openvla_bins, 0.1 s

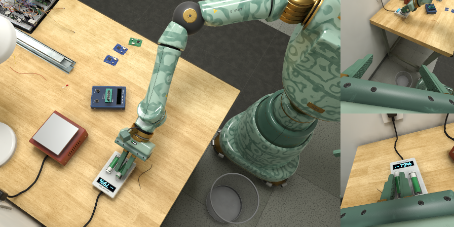R -151 174 965, -47 85 24, -85 -51 15, 12. L 428 152 771, -77 25 58, 16 -81 57, 110. Camera 1029, 5 -38 -92

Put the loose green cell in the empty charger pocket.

128 128 130 128 128 128 0 128 128 128 128 128 128 255
